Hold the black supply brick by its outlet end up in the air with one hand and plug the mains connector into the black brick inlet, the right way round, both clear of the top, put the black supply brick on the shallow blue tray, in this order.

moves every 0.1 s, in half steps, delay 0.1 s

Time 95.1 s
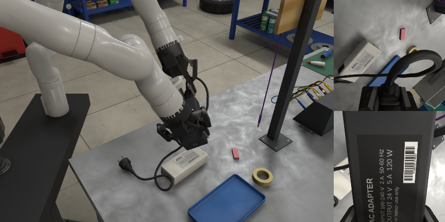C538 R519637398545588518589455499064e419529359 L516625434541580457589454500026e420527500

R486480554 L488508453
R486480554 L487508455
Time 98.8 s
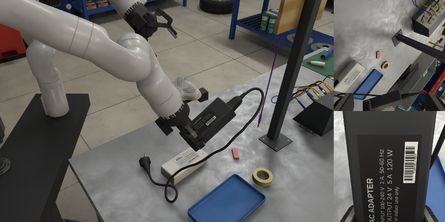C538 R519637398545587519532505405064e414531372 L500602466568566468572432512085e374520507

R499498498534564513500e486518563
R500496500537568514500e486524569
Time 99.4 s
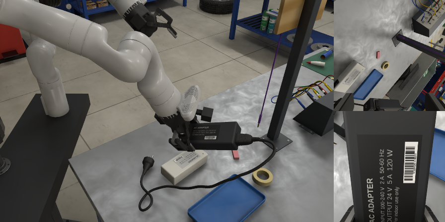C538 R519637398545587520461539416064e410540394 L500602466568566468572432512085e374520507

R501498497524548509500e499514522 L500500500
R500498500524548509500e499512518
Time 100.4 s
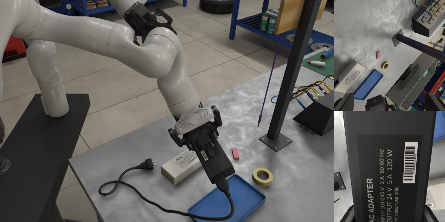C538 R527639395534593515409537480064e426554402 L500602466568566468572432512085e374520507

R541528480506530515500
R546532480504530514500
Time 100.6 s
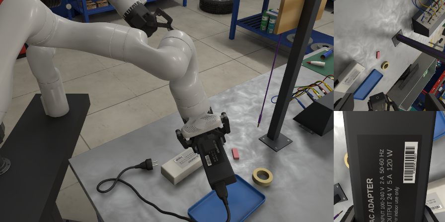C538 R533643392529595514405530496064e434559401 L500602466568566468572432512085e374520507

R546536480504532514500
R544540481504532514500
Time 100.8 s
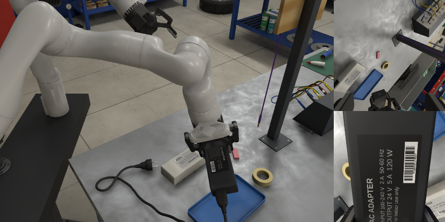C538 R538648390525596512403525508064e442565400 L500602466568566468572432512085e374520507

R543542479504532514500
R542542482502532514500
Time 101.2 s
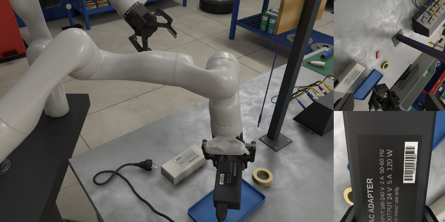C538 R547657386517598509407513533064e456577393 L500602466568566468572432512085e374520507

R531538486501532513500
R526536489499530513500
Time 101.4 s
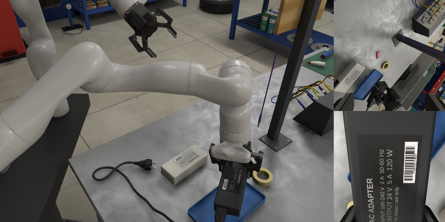C538 R550661385514599508410510542064e462584389 L500602466568566468572432512085e374520507

R518532492498530512500
R511528495498528510500
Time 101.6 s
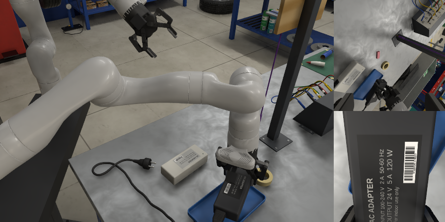C538 R553665384510599507415505552064e467589385 L500602466568566468572432512085e374520507

R505524496498524510500
R501518497499520507500
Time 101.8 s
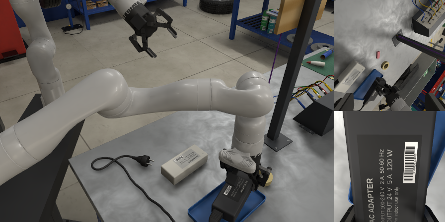C538 R554669383506600505422502563064e470593382 L500602466568566468572432512085e374520507

R499512498498512505500
R498502501499506503500
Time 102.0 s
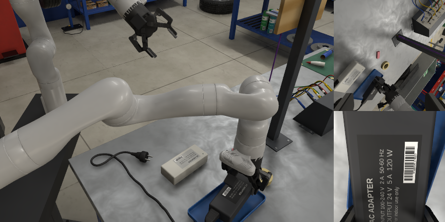C538 R554671383505600505425501566064e471595380 L500602466568566468572432512085e374520507

R497498499
R499496498499502503500
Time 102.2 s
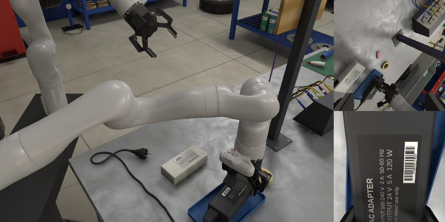C538 R554671383505600504426501567064e472595380 L500602466568566468572432512085e374520507

R499496503
hold
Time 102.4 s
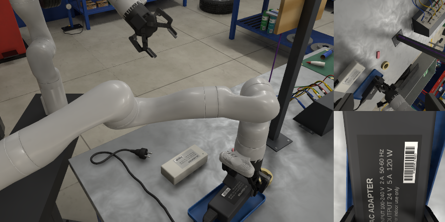C538 R554671383504600504426500568064e472596379 L500602466568566468572432512085e374520507

hold
hold
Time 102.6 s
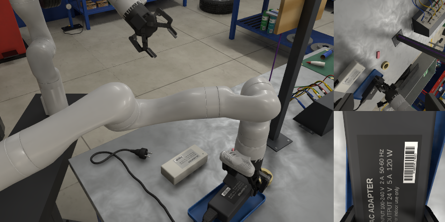C538 R554671383504600504426500568064e472596379 L500602466568566468572432512085e374520507

R498506501
R499516503
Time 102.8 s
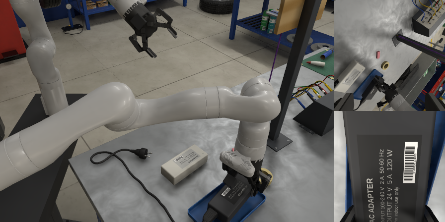C538 R554671383504600504426500568064e472596379 L500602466568566468572432512085e374520507

R499524503497500503500
R499524503499498503516
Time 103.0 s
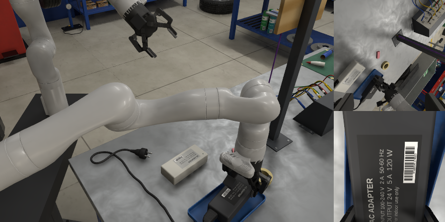C538 R554674384504600504426500568064e473598379 L500602466568566468572432512085e374520507

R500514500500500500500
R497506499e500508509
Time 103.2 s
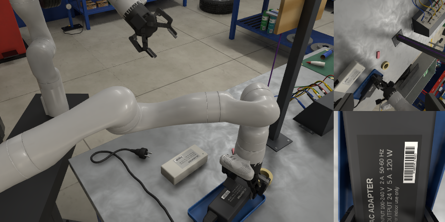C538 R554677384504600504426500567064e473598380 L500602466568566468572432512085e374520507

hold
R497502499
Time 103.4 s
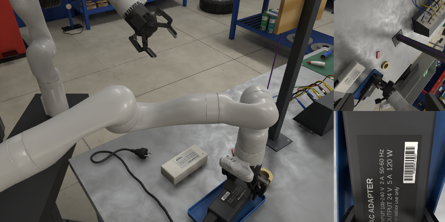C538 R554676384504600504426500567070e472599381 L500602466568566468572432512085e374520507

hold
hold
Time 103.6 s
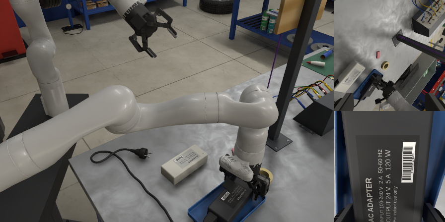C538 R554676384504600504426500567080e472599381 L500602466568566468572432512085e374520507

hold
hold
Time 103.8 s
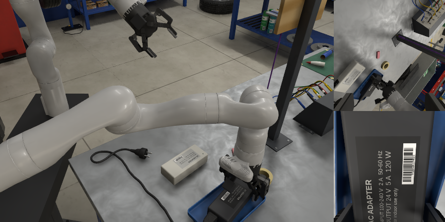C538 R554677384504600504426500567080e473599381 L500602466568566468572432512085e374520507

R500490500
R500476500501500497500
R499458498501500493500
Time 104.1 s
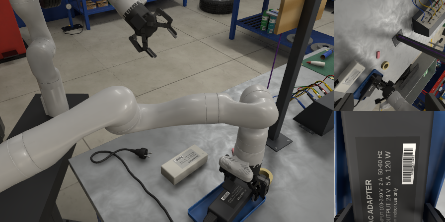C538 R554675384504600504426500567080e472598381 L500602466568566468572432512085e374520507

R496450500502500490500
R489446500503500488500
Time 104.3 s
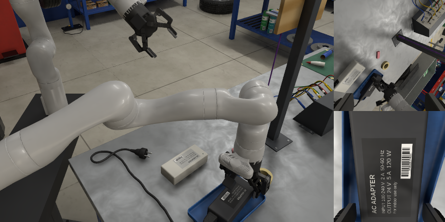C538 R554669384508600505426502567080e469592384 L500602466568566468572432512085e374520507

R485446496504500483500
R481446495505500481503
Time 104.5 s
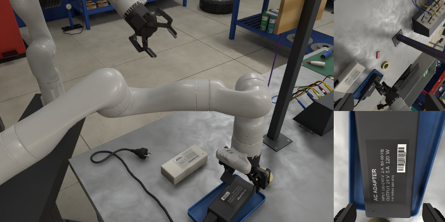C538 R553665383512599507426505567080e463585389 L500602466568566468572432512085e374520507

R478448494504500479500e436440549
R478450494504500479504
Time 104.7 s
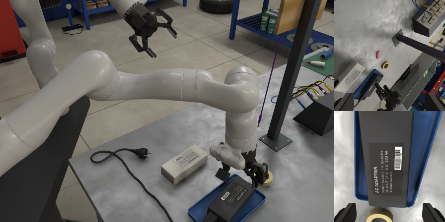C538 R550659383520598509427509568080e456578394 L500602466568566468572432512085e374520507

R476450495505500476500
R473448492505500476505
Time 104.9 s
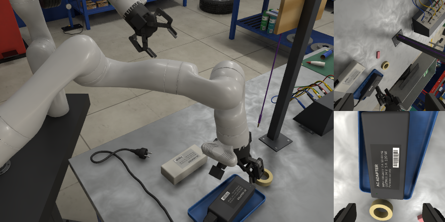C538 R547652382531594512428515568085e448571398 L500602466568566468572432512085e374520507

R475456493504500479500
R481468497502500484500
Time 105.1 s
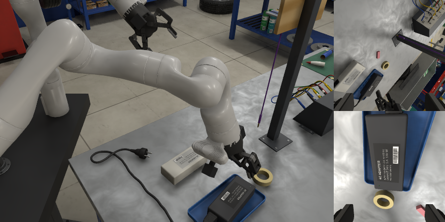C538 R545648381537592513429519568085e441564400 L500602466568566468572432512085e374520507

R490480498500502491500
hold
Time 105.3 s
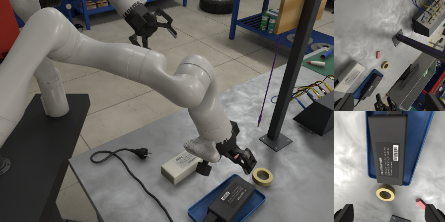C538 R543644381543589514430523568085e437562401 L500602466568566468572432512085e374520507

R499500498500500500500
hold
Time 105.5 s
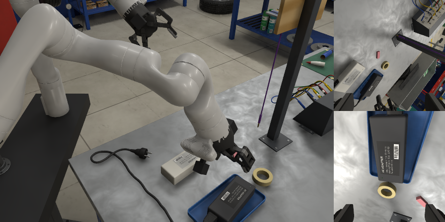C538 R543644381543589514431523568085e437561401 L500602466568566468572432512085e374520507

hold
hold
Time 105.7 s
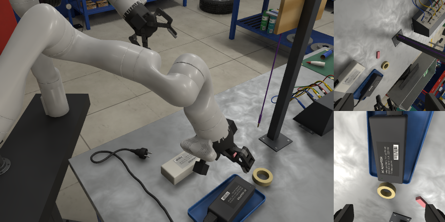C538 R543644381543589514430523568085e437561401 L500602466568566468572432512085e374520507

hold
hold
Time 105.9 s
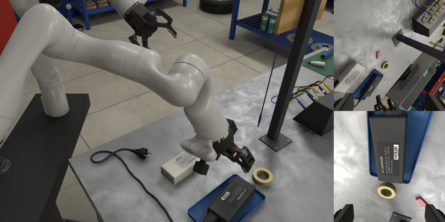C538 R543644381543589514430523568085e437561401 L500602466568566468572432512085e374520507

hold
hold
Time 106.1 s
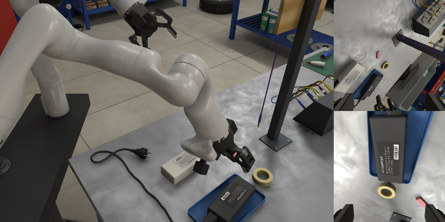C538 R543644381543589514430523568085e437561401 L500602466568566468572432512085e374520507

hold
hold
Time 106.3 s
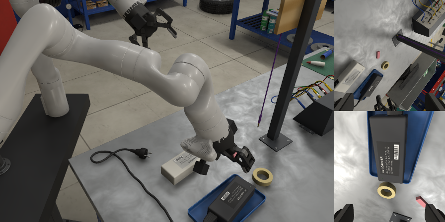C538 R543644381543589514430523568085e437561401 L500602466568566468572432512085e374520507

done
